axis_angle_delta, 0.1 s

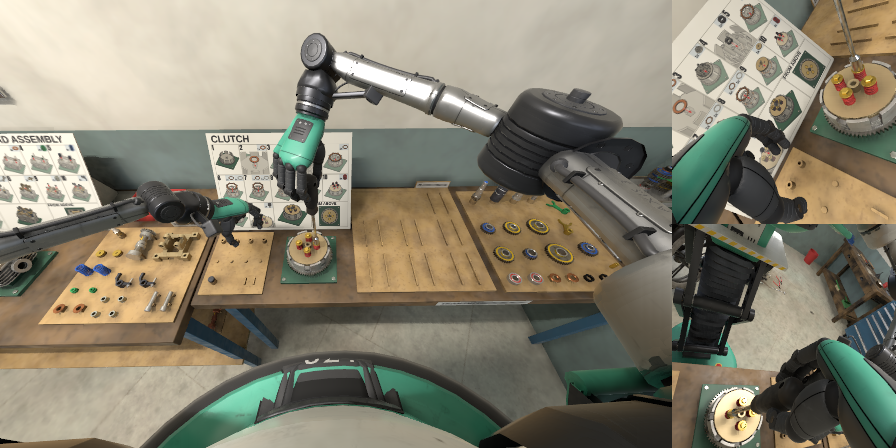R 426 34 278, 0 -1 -100, -86 51 -1, 29, tips 15 24 124, 21 67 125, 4 67 125, -13 65 121, -27 67 109. L 446 218 113, -2 -1 -100, -80 60 1, 60, tips 15 -9 124, 23 -84 126, 6 -84 125, -10 -41 66, -21 -39 59. Base. Head -3 51. Camera 80 -1 595, 62 -3 -78, -5 -100 0

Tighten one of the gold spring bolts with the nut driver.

right position: -0.2 -0.2 -0.1; rotation: 0.00 0.00 -1.00 30.0; gripper: 1.1; thumb: 0.4 3.7 -1.5; index: -0.1 -1.8 -0.6; middle: 0.0 -0.7 -0.4; ring: 0.0 -0.1 0.0; little: 0.0 -0.2 0.0
left position: 0.0 -0.2 0.1; rotation: 0.99 -0.16 -0.05 0.1; gripper: 6.0; thumb: 0.0 0.0 0.0; index: 0.0 0.0 0.0; middle: 0.0 0.0 0.0; ring: 0.0 0.0 0.0; little: 0.0 0.0 0.0
base: 0.0 0.0 0.0
head: -0.1 -0.1
